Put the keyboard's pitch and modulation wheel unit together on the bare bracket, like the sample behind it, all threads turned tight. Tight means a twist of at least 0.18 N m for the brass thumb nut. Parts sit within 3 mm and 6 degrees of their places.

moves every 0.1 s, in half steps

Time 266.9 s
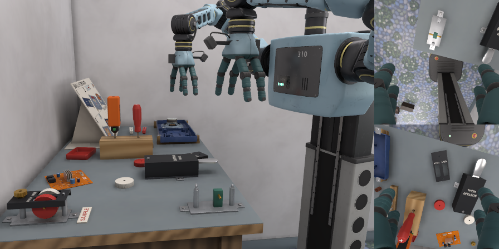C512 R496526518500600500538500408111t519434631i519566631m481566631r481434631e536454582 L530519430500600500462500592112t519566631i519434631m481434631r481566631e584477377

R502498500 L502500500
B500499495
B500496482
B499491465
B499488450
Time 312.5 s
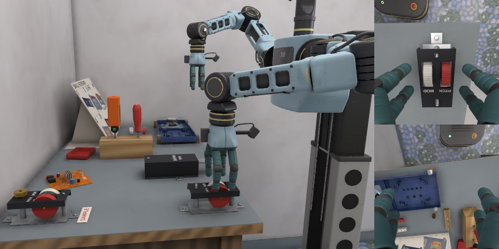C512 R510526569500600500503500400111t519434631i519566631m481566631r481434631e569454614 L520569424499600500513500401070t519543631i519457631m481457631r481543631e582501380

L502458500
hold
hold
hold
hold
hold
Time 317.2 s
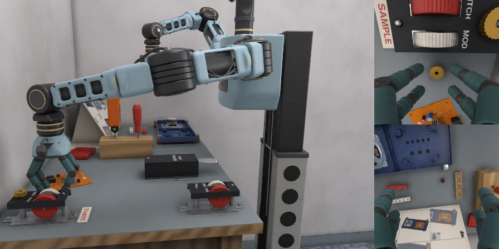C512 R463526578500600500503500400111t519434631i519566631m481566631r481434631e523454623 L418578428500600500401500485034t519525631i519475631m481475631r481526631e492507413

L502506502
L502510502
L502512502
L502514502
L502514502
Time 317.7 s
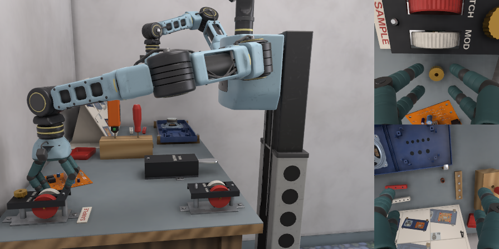C512 R463526578500600500503500400111t519434631i519566631m481566631r481434631e523454623 L418580428500600500401500485034t519525631i519475631m481475631r481526631e492508413

L502514502
L502514502
L502514502
L502514502
L502514502
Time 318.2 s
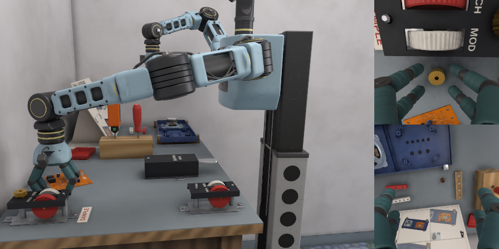C512 R463526578500600500503500400111t519434631i519566631m481566631r481434631e523454623 L418583428500600500401500485034t519525631i519475631m481475631r481526631e491510414

L502514500
L502512500
L502508500
hold
hold
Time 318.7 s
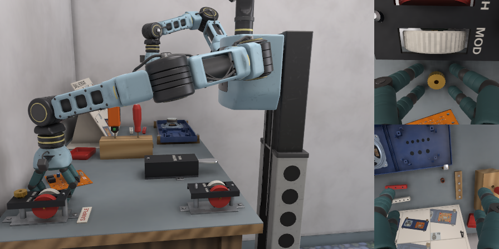C512 R463526578500600500503500400111t519434631i519566631m481566631r481434631e523454623 L418586428500600500401500485034t519525631i519475631m481475631r481526631e491511415

hold
Lt500495500i500504500m500505500r500495500
hold
Lt500495500i500504500r500495500
Lt500495500i500504500m500505500r500495500
Lt500495500i500504500m500505500r500495500
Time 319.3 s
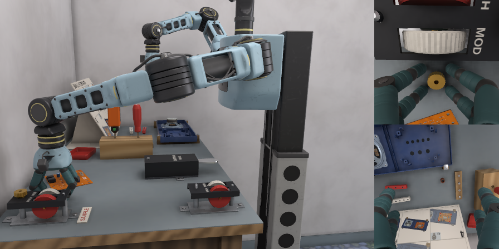C512 R463526578500600500503500400111t519434631i519566631m481566631r481434631e523454623 L418586428500600500401500485024t519519631i519479631m481480631r481520631e491511415

Lt500495500i500504500r500495500
Lt500495500i500504500m500505500r500495500
Lt500495500i500504500m500505500r500495500
Lt500495500i500504500r500495500
Lt500495500i500504500m500505500r500495500
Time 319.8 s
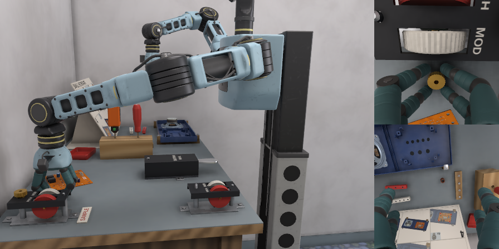C512 R463526578500600500503500400111t519434631i519566631m481566631r481434631e523454623 L418586428500600500401500485011t519512631i519484631m481486631r481513631e491511415

Lt500495500i500504500m500505500r500495500
Lt500495500i500504500m500505500r500495500
Lt500495500i500502500m500505500r500495500
Li500498500m500505500r500495500
Lt500498499i500501500m500501499r500498499
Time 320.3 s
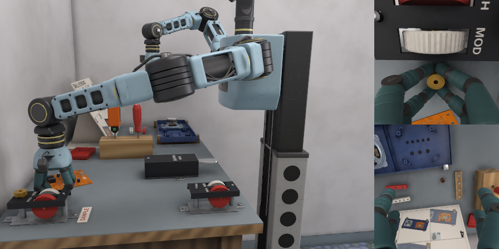C512 R463526578500600500503500400111t519434631i519566631m481566631r481434631e523454623 L418586428500600500401500485000t519505631i519488631m481492631r481507632e491511415

Lt500495497i500508497m500508496r500492496
Lt500491495i500515494m500514493r500486493
Lt500490495i500517493m500517492r500484492
hold
Lt500492497i500512495m500513494r500487494
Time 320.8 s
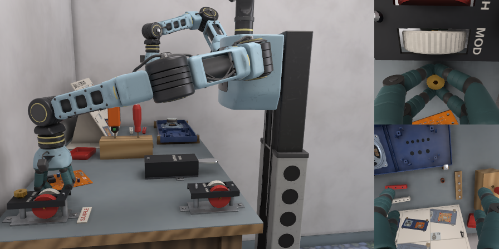C512 R463526578500600500503500400111t519434631i519566631m481566631r481434631e523454623 L418586428500600500401500485000t519502630i519491630m481494630r481505630e491511415

Lt500494497i500510496m500510495r500489495
hold
hold
L504484501
L509466503
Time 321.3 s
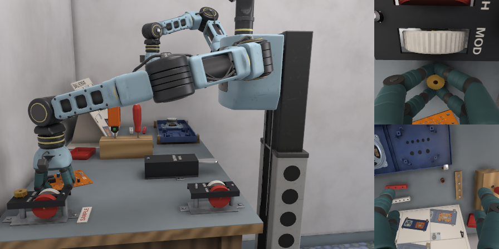C512 R463526578500600500503500400111t519434631i519566631m481566631r481434631e523454623 L418585428500600500401500485000t519503630i519491630m481494630r481505631e491511415

L528444511
L550432520
L563430528i500511495m500511495
L565438528t499492497i500512495m500513494r500487494
L548458520t499491496i500514494m500514493r500485493
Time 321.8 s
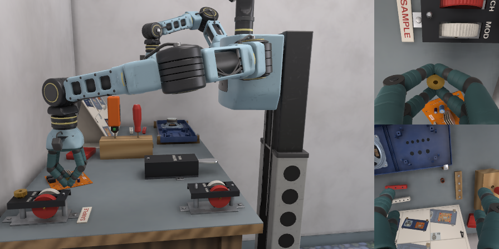C512 R463526577500600500503500400111t519434631i519566631m481566631r481434631e523454623 L426574432499600500401499485000t519503630i519491630m481494630r481505631e498505406

L528476511i500515493m500515492r500485492
Lt500491495r500485492
hold
hold
hold
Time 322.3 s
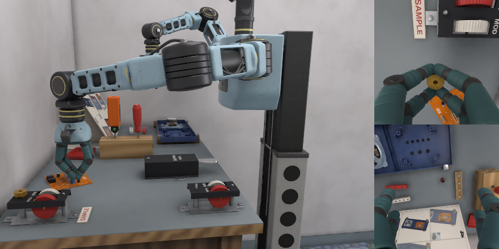C512 R463526578500600500503500400111t519434631i519566631m481566631r481434631e523454623 L429571433500600500401500485000t519502630i519491630m481494630r481505631e500504404

B496500500
B485498500
B470496500
B456494500
Lt500494497i500510496m500511495r500490495 B447494501
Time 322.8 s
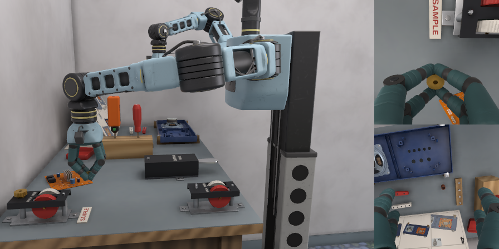C512 R473526579501600500503500400111t519434631i519566631m481566631r481434631e535454625 L440572434500600500401500485000t519502630i519491630m481494630r481505631e512504406

B443493501
B446493500
Lr500489495 B454494500
B467496500
B482498500
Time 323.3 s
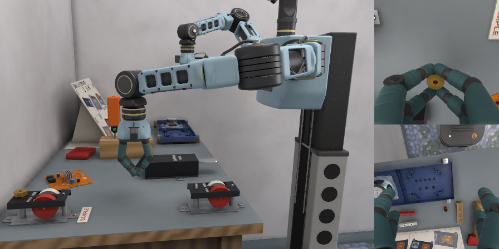C512 R501526583500600500503500400111t519434631i519566631m481566631r481434631e559454628 L467570439500600500401499485000t519502630i519491631m481494631r481505631e537504410

hold
hold
hold
hold
hold
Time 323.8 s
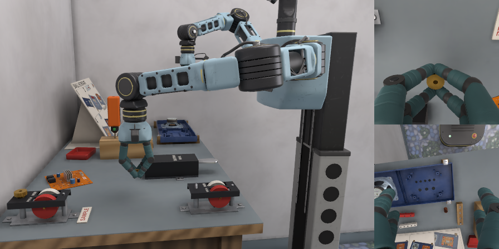C512 R500526583500600500503500400111t519434631i519566631m481566631r481434631e560454628 L467571438500600500401500484000t519502630i519491631m481494631r481505631e538504410

hold
hold
hold
hold
hold
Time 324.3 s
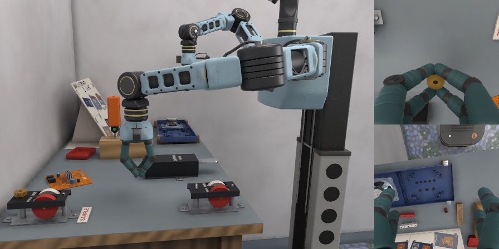C512 R501526583500600500503500400111t519434631i519566631m481566631r481434631e561454628 L467571439500600500401500485000t519502630i519491631m481494631r481505631e538504410

hold
L506498499500496500500
L515496493500480500500
L528494485500458500500
L544492474500434500500
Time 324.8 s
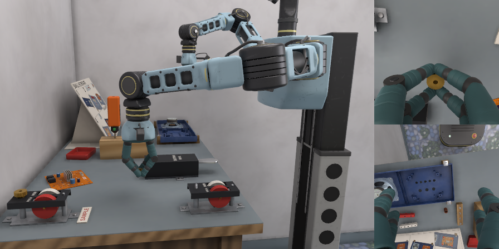C512 R501526583500600500503500400111t519434631i519566631m481566631r481434631e561454628 L469571438500600500403500476000t519502630i519491631m481494631r481505631e540504409

L555490466500416500500i500511495r500488494
L563490463500406500500t499492496i500513494m500513493r500487493
L565488463500400500500i500514493m500515493r500485492
L565488463502400500500t500491495i500515493m500516492
L565488463502398500500r500485492
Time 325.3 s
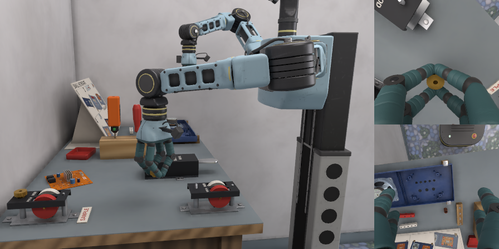C512 R501526583500600500503500400111t519434631i519566631m481566631r481434631e561454628 L481569431499600500436499423000t519502630i519491630m481494631r481505631e552503401

L565490463502400498500m500515492
L565490463502400498500
L565488463500400498500
L565488465500400498500
L560490468500410498500
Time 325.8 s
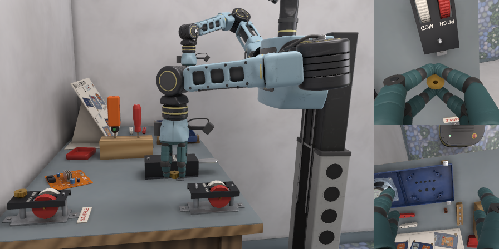C512 R501526583500600500503500400111t519434631i519566631m481566631r481434631e561454628 L493567423500600500501500400000t519502630i519491630m481494630r481505631e565502396

L550492473500424500500
L534494482500450500500
L517496491500472500500
Lt499493497i500512495m500513494r500487494
Lt499494498i500510496m500511495r500489495
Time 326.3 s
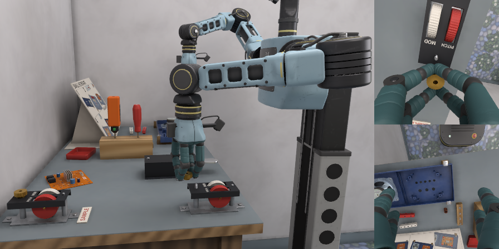C512 R501526583500600500503500400111t519434631i519566631m481566631r481434631e560454628 L500566419500600500536500407000t519502630i519491630m481494631r481505631e572501395

hold
Lt500494497
L511500504500496500500
L524504508500484500500
L535510513500476500500
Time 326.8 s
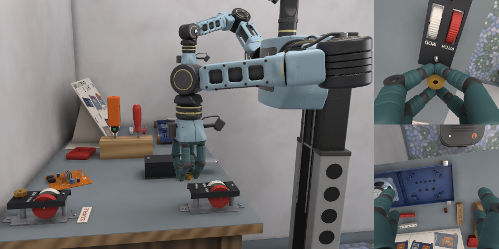C512 R501526583500600500503500400111t519434631i519566631m481566631r481434631e561454628 L501566419500600500538500408000t519503630i519491631m481494631r481505631e573501395

L537516514502476500500
L530516511502480498500
hold
hold
L502500502500498500500
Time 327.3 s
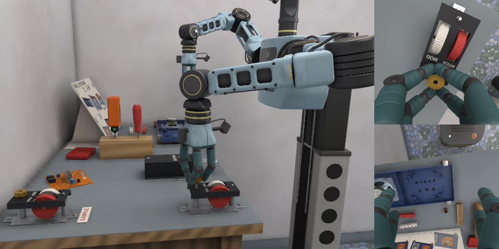C512 R501526583500600500503500400111t519434631i519566631m481566631r481434631e560454628 L506569421501600501550500413000t519503630i519491631m481494631r481505631e576501394

hold
hold
hold
L502502500498500502500
L500504500
L502508500
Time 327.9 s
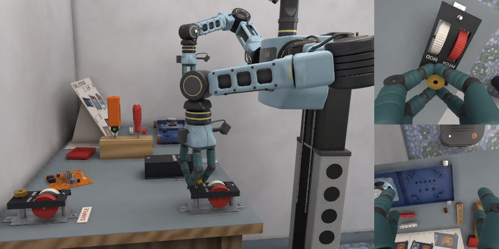C512 R501526583500600500503500400111t519434631i519566631m481566631r481434631e561454628 L506569421500600500550500413000t519503630i519491631m481494631r481505631e577501394

L502510502
L502512502
L502512502
hold
hold
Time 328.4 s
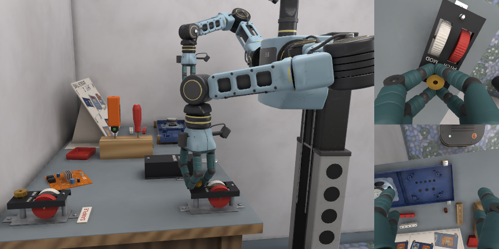C512 R501526583500600500503500400111t519434631i519566631m481566631r481434631e561454628 L506572421500600500550500413000t519502630i519491631m481494631r481505631e576501394

Li500511495
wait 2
L502500500500546500500t500493497i500512495m500512494r500488494
L502500500498592500500t500492496i500513494m500514493r500486493
L502500500498630500500i500514493m500515493r500485492
L502500502498644500500t499491495i500515492m500514493
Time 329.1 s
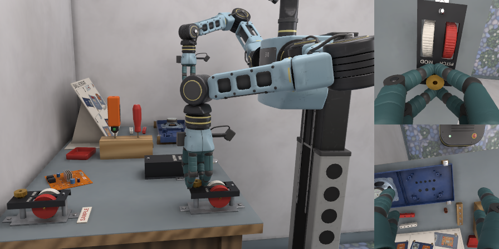C512 R501526583500600500503500400111t519434631i519566631m481566631r481434631e561454628 L505572421499600500514500401000t519502630i519491631m481496630r481504630e576501394

L502500502498648500500r500486492
L502500502500650500500i500515493
L504498501500650500500
L504498501498650498500m500513493
L504500499498650500500
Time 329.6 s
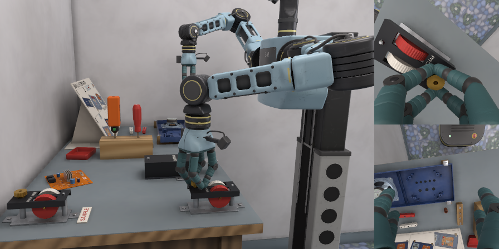C512 R501526583500600500503500400111t519434631i519566631m481566631r481434631e561454628 L505572421499600500422500438000t519502630i519491630m481496630r481504630e576502394

L504500499498650500500
L504500499498650500500
L504498499498650500500
L504498497498650500500
L504498497498650500500
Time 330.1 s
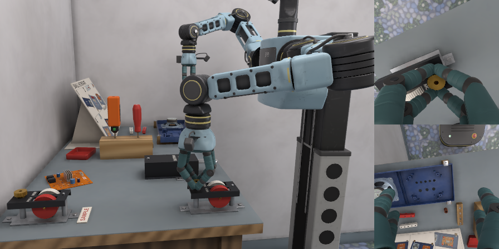C512 R501526583500600500503500400111t519434631i519566631m481566631r481434631e561454628 L505572422499600500407499536000t519502630i519491630m481497629r481505631e576502394

L504500497498650500500
L504500497498650500500
L504498497500650498500
L502498498500650498500
L502500498500650498500
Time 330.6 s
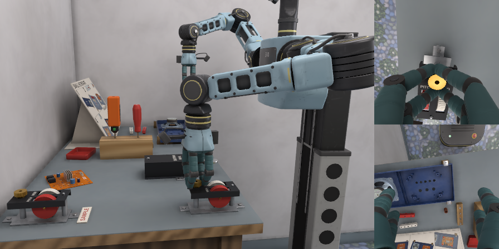C512 R501526583500600500503500400111t519434631i519566631m481566631r481434631e561454628 L506572421500600500484500599000t519502630i519491630m481496630r481507631e576502394

L502500500498650500500
L502498500498650500500
L504498499500650500500
L504498499500650500500
L504498497500650500500
